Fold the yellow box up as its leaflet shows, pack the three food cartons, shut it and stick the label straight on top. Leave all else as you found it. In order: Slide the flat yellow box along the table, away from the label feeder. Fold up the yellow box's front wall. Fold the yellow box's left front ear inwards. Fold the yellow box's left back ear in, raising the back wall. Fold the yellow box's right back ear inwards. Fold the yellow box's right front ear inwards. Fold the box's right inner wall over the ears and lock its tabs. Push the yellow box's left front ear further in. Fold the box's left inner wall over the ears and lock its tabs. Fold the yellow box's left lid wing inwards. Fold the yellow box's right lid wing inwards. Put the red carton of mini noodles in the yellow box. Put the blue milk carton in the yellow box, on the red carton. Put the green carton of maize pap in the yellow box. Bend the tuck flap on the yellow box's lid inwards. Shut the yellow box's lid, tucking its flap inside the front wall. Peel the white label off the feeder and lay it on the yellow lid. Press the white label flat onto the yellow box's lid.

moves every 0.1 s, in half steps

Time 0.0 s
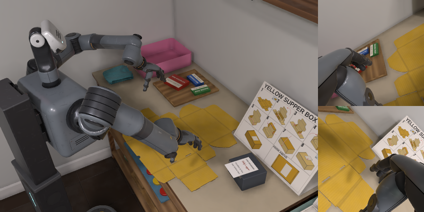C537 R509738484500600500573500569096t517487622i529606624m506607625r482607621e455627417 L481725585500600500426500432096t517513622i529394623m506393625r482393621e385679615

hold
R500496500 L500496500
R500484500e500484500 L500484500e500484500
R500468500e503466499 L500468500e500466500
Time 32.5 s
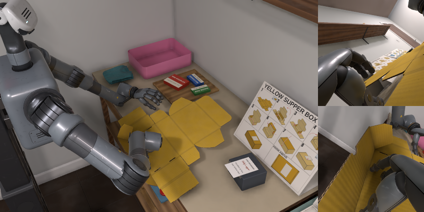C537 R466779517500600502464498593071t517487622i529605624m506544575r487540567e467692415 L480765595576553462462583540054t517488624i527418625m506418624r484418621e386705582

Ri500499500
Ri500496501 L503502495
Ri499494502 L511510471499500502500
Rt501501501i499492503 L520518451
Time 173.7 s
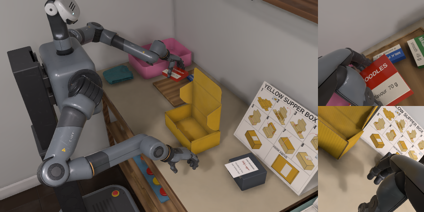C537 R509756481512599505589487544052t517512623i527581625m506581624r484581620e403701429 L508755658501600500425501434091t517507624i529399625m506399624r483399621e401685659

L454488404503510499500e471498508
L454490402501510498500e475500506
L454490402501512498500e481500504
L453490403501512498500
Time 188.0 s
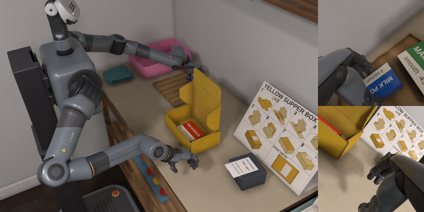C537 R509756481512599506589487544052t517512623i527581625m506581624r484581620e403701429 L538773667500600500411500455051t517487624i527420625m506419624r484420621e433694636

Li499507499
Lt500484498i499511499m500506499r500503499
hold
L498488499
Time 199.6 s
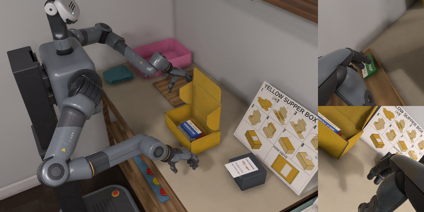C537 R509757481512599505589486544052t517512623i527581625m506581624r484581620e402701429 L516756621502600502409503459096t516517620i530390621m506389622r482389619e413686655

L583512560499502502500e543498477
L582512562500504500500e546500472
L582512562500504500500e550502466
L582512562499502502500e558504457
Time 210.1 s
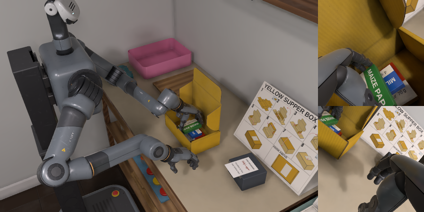C537 R509756481512599506589486544052t517512623i527581625m506581624r484581620e403701429 L522764552501600500411500454095t517509623i529398625m506398625r483400621e432719601

Lt500501500i500499500m500499500r500498500
Lt500501500i500499500m500498500r500498500
Lt500501500i500498500m500497500r500497500
Lt500505498i501495498m500495499r499493500
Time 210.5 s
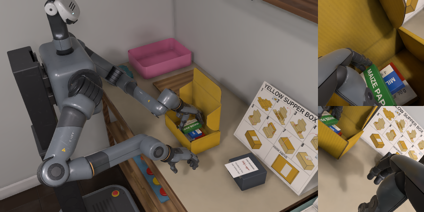C537 R509756481512599506589487544052t517512623i527581625m506581624r484581620e403701429 L522764552501600500411500454096t517512622i529395624m506395625r482397621e432719601

hold
Lt500502499i500497498
Li500498499
hold
hold
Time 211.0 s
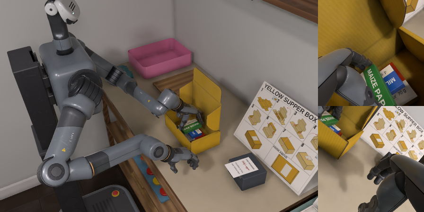C537 R509756481512599506589487544052t517512623i527581625m506581624r484581620e403701429 L522764552501600500411500454096t517514621i529395624m506391624r482391621e432719601

Lt501500500
Lt501500499
hold
hold
Lt500502500
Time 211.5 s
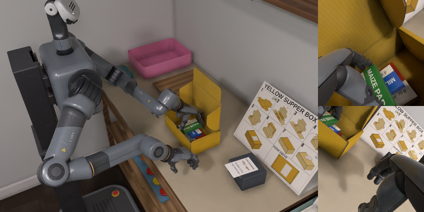C537 R509757481512599506589487544052t517512623i527581625m506581624r484581620e403701429 L522764552501600500411500454096t517514620i529395624m506391624r482391621e432719601

Lt499502499
Lt499503498
Lt499504497
Lt499505497
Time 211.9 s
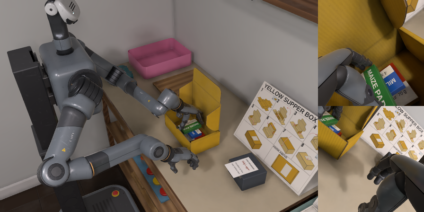C537 R509757481512599506589487544052t517512623i527581625m506581624r484581620e403701429 L523764552501600500411500454096t517516619i529395624m506391624r482391621e432719601

hold
hold
Lt500502499
hold
hold
hold
hold
hold
hold
hold
hold
hold
hold
Lt501502499
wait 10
Lt500501499
hold
hold
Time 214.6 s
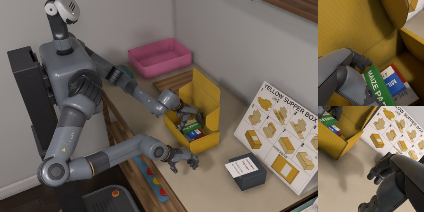C537 R509757481512599506589487544052t517512623i527581625m506581624r484581620e403701429 L522764552501600500411500454096t517518618i529395624m506391624r482391621e432719601

hold
Lt499501500
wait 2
L500498500i500498499
L497490501
L497480501
L497472501
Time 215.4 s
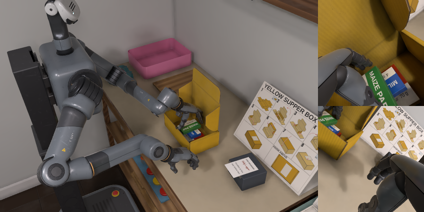C537 R509757481512599506589487544052t517512623i527581625m506581624r484581620e403701429 L522762552501600500411500454096t516518618i529396624m506391624r482391621e432719602

L500468500
L500480500t500500501
Lt501498502
Lt501497502
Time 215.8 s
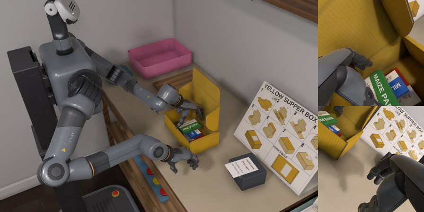C537 R509757481512599506589487544052t517512623i527581625m506581624r484581620e403701429 L522758552501600500411500454096t516517619i529396624m506391624r482391621e433719602

Lt501498502
hold
Lt500499501
L497498501
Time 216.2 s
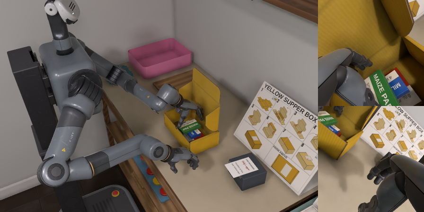C537 R509756481512599506589487544052t517512623i527581625m506581624r484581620e403701429 L522758552501600500411500454096t517515621i529396624m506391624r482391621e433719602

hold
hold
hold
R500496500 L500494500
R500482500e500482500 L500482500e502480501
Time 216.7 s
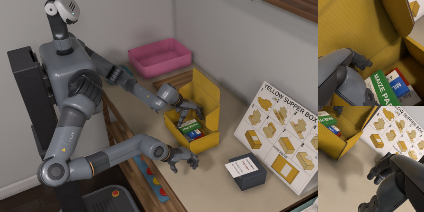C537 R509756481512599506589487544052t517512623i527581625m506581624r484581620e403700429 L522757552500600500411500454096t517515621i529396624m506391624r482391621e433719602

R500466500e500464500 L500466500e502462501
R499458502e500456500 L500458500e500456500
R497458501e499460502 L499460502e500458500
R500466500e499466502 L500468500e500464500
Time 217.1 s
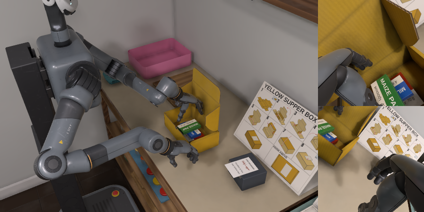C537 R509746481512599506589486544052t517512623i527581625m506581624r484581620e402692429 L522748552501600500411500454096t517515621i529396624m506391624r482391621e433710602

R500484500 L500484500
hold
hold
hold
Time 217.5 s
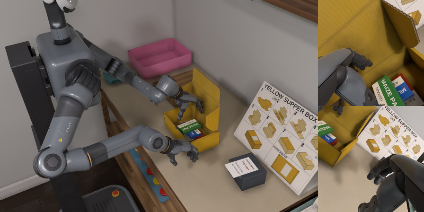C537 R509746481512599506589487544052t517512623i527581625m506581624r484581620e402690429 L522747552501600500411500454096t517515621i529396624m506391624r482391621e433708602

R532498509500484500500t500502500i500498500m500499500r500498500 L481480493504502493500t500497501i500501500m500501501r500503500
R565496518501468498500t500507500i499493500m500493500r501493500 L462462485508502488500t500492502i499506500m500507501r501509500
R577494521503462499500t500512500i499488500m500488500r501488500 L457460482509500487500t500488502i499510500m500512501r501512500
R579494522503462499500t500511500i499489500m500489500r501489500 L461456482509500487500i499510499m500512500r501513500
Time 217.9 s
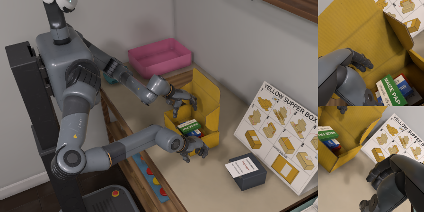C537 R522745485511599509576486563035t517521623i526572625m506573624r485573621e421683422 L515739549510599505411511455085t517505623i528406625m506400625r483402621e430709604

R579492522501462498500t501509498i500495499m500498499r500495500 L479432492508500488500t500490500i499510499m500512500r501513500
R577492521501462498500t500499500i500498500m500499500e619450500 L499406502505500492500t500488500i499512500m500512500r501513500e522476502
R578492519503464499500t500499500r500499500e604480516 L508394505504500493500t500487500i499513500m500512500r501513500e532468499
R578492519503464499500t501512497i499492498m500495499 L511392505503500495500t500487500i499513500m500512500r501512500e534466495
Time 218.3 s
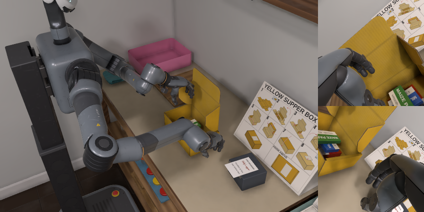C537 R539744490508599513555485582029t517524623i525568625m506570624r485569621e447674422 L514719549517598509412519456057t517491624i527421625m506415625r484418621e434706605

R575492520501462498500t500500501i500499500m500499500 L512392503503500495500t500488500i499511500m500512500r501512500e533464493
R574492521501462498500t500505500i500497500m500499500 L514396504504500493500t500490500i500505500m500512500r500505500e531462492
R573494523503462499500t501513496i499493498m500496499 L528414516t500491500i500503500m500505500r500505500e533458497
R569494522503464499500t500498501i500502501m500500501 L549436527500500500500t500498500m500504500e537440516
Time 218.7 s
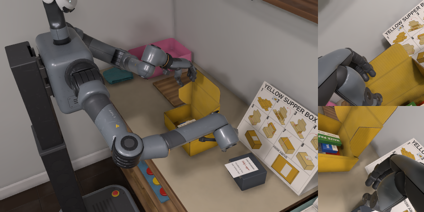C537 R555743495504598517528483594012t518536621i525561623m506566623r485568621e465683433 L520698552520597511413522456035t517479624i526428625m506427625r485427621e441697603

R544494516501478498500 L573460537497500505500t500497500m500502500e540422535
R516496508m500502501 L589478547495500508500i500502500e537412538
L592484549495500508500t500490498i499506499m500503499e532408532
L585484545493500507500t500498500i500501500m500501500e526412519
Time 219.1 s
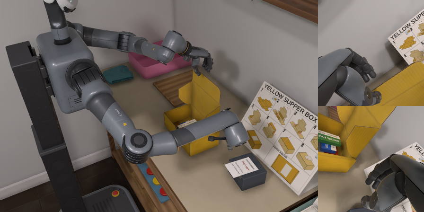C537 R559742497504598517522482596025t517526624i525567625m506568625r486568621e472686439 L539693561513599508412515455026t517474623i525432624m506430624r485429621e450678610

L553490529t500501500i500498500e513448509
L519496512
L502502504
hold
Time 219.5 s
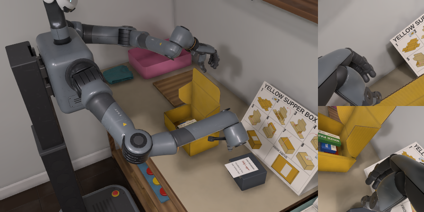C537 R559742496504598517522482596025t517526624i525567625m506568625r486568621e472685439 L544692564512599506412514455031t517477623i526429624m506430625r485429621e451671611

hold
hold
R498498499
hold
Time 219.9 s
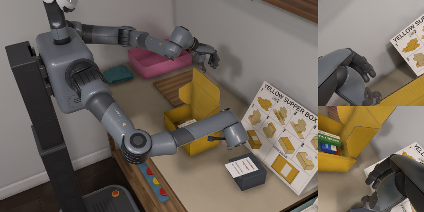C537 R559742496504598517523482596025t517526624i525568625m506568625r486568621e471685438 L544692564512599506412514455031t517477623i526429624m506430625r485429621e451672611

L500500500
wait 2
L484520495
L471540489502500501500
L478546493
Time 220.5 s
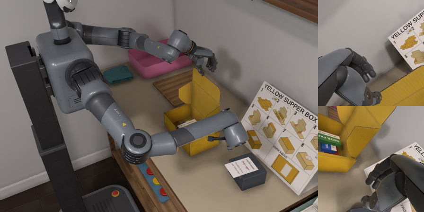C537 R559742496504598517523482596025t517526624i525568625m506568625r486568621e471685438 L540697563512599507411514456031t517477623i526429624m506430625r485429621e450675612

L491538499
L497536501
L500534500
L501522498
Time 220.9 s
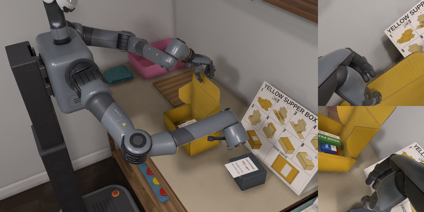C537 R559742496504598517523482596025t517526624i525568625m506568625r485568621e471685438 L539705562512599507412514456031t517477623i526429624m506430625r485429621e449679612

hold
hold
hold
Lt500496500i500504500m500505500r500504500
hold
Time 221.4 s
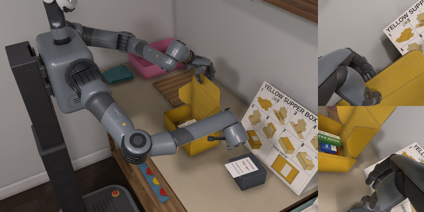C537 R559742496504598517523482596025t517526624i525568625m506568625r485568621e471685438 L539706562512599507412514456030t517476623i526430624m506431625r485430621e449679612

Li500504500m500505500r500504500
Lt500497500i500504500m500505500r500504500
Lt500497500i500504500m500505500r500504500
Lt500497500i500504500m500505500r500504500
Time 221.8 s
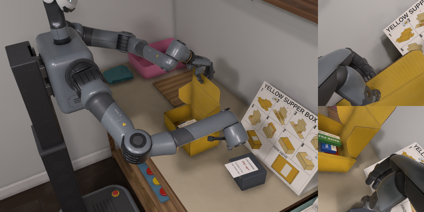C537 R559742496504598517523482596025t517526624i525568625m506568625r486568621e471685438 L539706562512599507412514455019t517472623i525435624m506438625r486435621e449679612

Lt500497500i500504500m500505500r500505500
Lt499496500i500504500m500505500r500504500
Li500504500m500505500r500505500
Lt500496500i500505500m500505500r500505500
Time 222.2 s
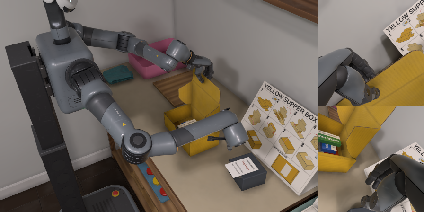C537 R559742496504598517523482596025t517526624i525568625m506568625r486568621e471685438 L539706562512599507412514455010t517468623i525440625m506444625r486440621e449679612

Lt500496500i500505500m500505500r500505500
Lt500496500i500505500r500505500
Lt500496500i500505500r500505500
Lt500498499i500501499m500502499r501506500
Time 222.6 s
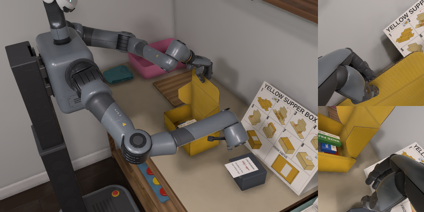C537 R559742496504598517523482596025t517526624i525568625m506568625r486568621e471685438 L539706562512599507412514455002t517465624i524446625m506447625r487446621e449679612

Lt501492497i500503498m500504498r500502499
Lt502486495i500505497m500505497r500503499
L490502496503498492500t502484495i500506498r500503499
L476502489510498478500r500502499e490510520
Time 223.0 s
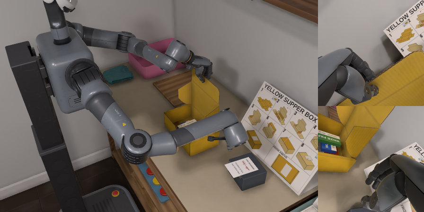C537 R559742496504598517523482596025t517526624i525568625m506568625r485568621e471685438 L539706562514599508412516455000t517463623i524448623m506448625r487447621e448680613

L468504487515500469500t502486495m500505497r500504498
L471508489517500466500
L478512490517500466500r500504498
L484514492517500466500m500506498
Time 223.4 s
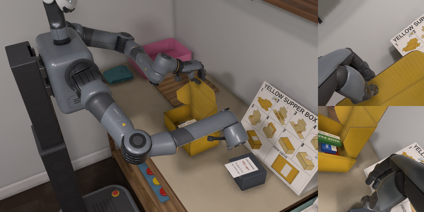C537 R559742496504598517523482596025t517526624i525568625m506568625r485568621e471685438 L534706560538590519419543459000t517462623i524448624m506448625r487447621e446683617

L487520494517498466500
L489526495517498466500
L490534496517500466500t502488496i499507497m500507497e496510495
L494542498516500467500e498510492
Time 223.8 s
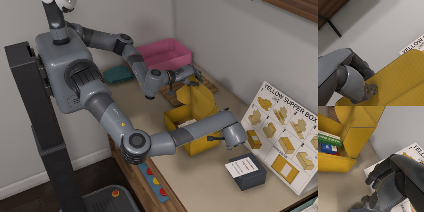C537 R559742496504598517522482596025t517526624i525568625m506568625r486568621e471685438 L531708558561573530435568467000t516460622i524446624m506446626r487444622e445685616

L497548501516500467500i499508497m500507496r500504498e498516485
L499556502518498469500e498522477
L502558501518498469500
L499552502516498467500
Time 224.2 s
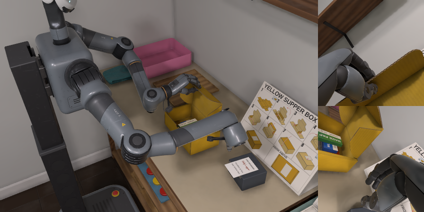C537 R559742496504598517523482596025t517526624i525568625m506568625r485568621e471685438 L530715558577551539455586477000t517460622i524446624m506446626r487445621e444688612

L499548502516500467500t502488496i499507497m500507497r500502499
L501546503516500467500
L508548505515500469500
L515550510514500471500
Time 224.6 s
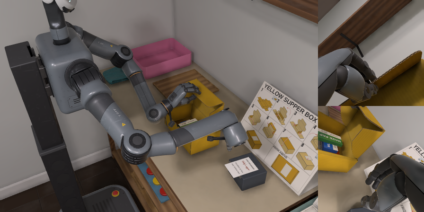C537 R559742496504598517523482596025t517526624i525568625m506568625r485568621e471685438 L530723558586528543475596487000t517461623i524446624m506445626r487446621e443695603

L513540509511500479500t502486495r500501500e479538451
L507522504505500492500
L502510504
hold
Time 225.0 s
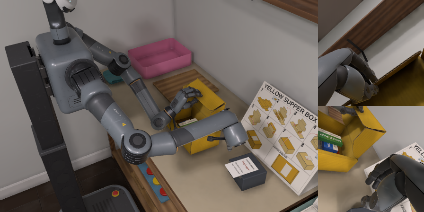C537 R559742496504598517523482596025t517526624i525568625m506568625r486568621e471685438 L532728559589512545489599494001t517462623i524445624m506444626r487446621e440700596

L496496500495500508500
L485476493490500520500
L481462493487500527500
L483458494484500528500
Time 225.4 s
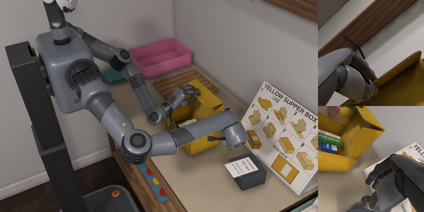C537 R559742496504598517523482596025t517526624i525568625m506568625r486568621e471685438 L529723557586525544477597489000t517462623i524446624m506445626r487446621e442697604

L487458494484500528500
L489460495486500529500
R500500500 L492470497489500521500
L498486499
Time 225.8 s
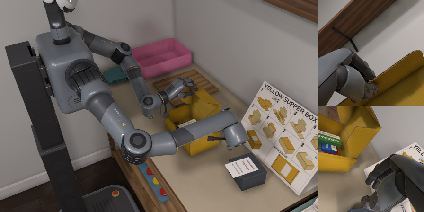C537 R559742496504598517523482596025t517526624i525568625m506568625r485568621e471685438 L526716556579546540459589479000t517461623i524446624m506446626r487446621e442693611

L500496500499500502500
hold
hold
L497498498t501490496i500504498m500505498
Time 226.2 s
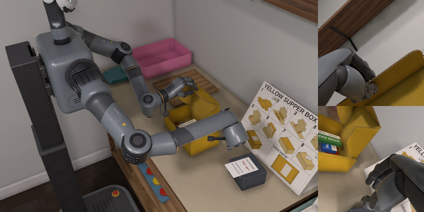C537 R559742496504598517523482596025t517526624i525568625m506568625r486568621e471685438 L526715556579547540458588479000t517461623i524446624m506446626r487445621e442693612

L495496497499500502500t500497499i500501499m500501499r500501500
L495494497498500503500t500501500i500499500m500499500r500499500
L495494497498500503500t500502500i500499500m500499500r500498500e504494500
L494496498t500502500i500498500m500498500r500498500
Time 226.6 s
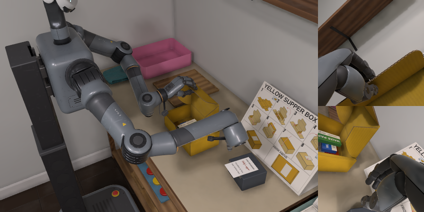C537 R559742496504598517523482596025t517526624i525568625m506568625r486568621e471685438 L525715555578549539456587478002t516463623i524445624m506444626r487444621e442693612

L490492496498498503500t500502500i500498500m500497500r500497500
L474480488495498508500t500506500i501494500m500492499r499492500
L462470481493500515500t500512501i501488501m500487499r499491499
L467464484491500518500t501517501i502484501m500484499r499488499
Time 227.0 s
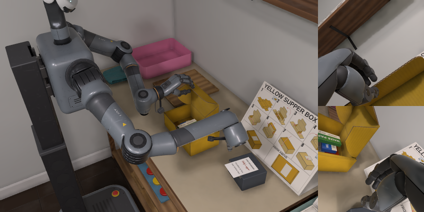C537 R559742496504598517523482596025t517526624i525568625m506568625r486568621e471685438 L520711553574555538451583475015t516469623i525438624m506437625r486437621e442693613

L482462491489500521500t501519501i502482501m500484500r499486500
L503462502487500527500t500519500i502482500m500483500r498482501e505486508
L521462511485500531500t500514500i501486500m500487500r499485501e507482507
L529460514484500533500r499489500e507486504
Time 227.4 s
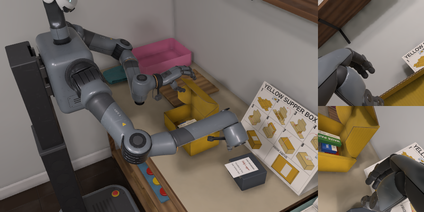C537 R559742496504598517523482596025t517526624i525568625m506568625r486568621e471685438 L520703553561573531435569467058t517491624i527416625m506416625r484418622e442690614

L529462514482500531500t500503500e508488498
L530472517482500531500e509488496
L533482519484500533500
L538488519484500533500
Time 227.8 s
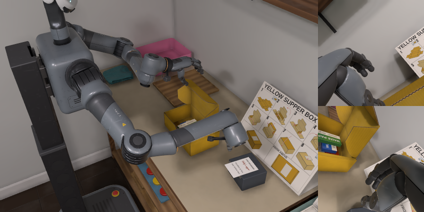C537 R559742496504598517523482596025t517526624i525568625m506568625r486568621e471685438 L526698556541589520421545460064t517494624i527413625m506413625r484413621e444688614

L538492519484500533500
L538494519483500530500e519462496
L534492517484500528500e522444507
L519492512491500518500e514462504
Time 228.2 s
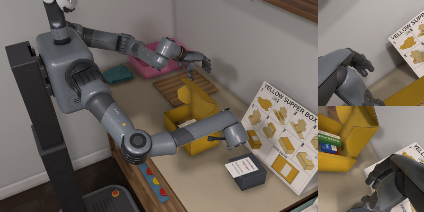C537 R559742496504598517523482596025t517526624i525568625m506568625r486568621e471685438 L534696560518598509413520456064t517494624i527413625m506413625r484413621e448680613

L504498505497500505500
hold
hold
L512520503497498505500e503488502
